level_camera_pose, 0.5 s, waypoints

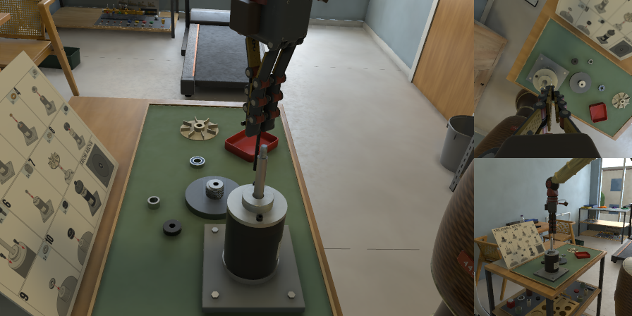R 45 281 498, -1 100 0, -60 -1 80, 4. Base. Camera 568, 4 57 82, 100 -6 0
R511570374499600500440499580004 B500500500

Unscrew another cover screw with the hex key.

R511571359499600500412500547000
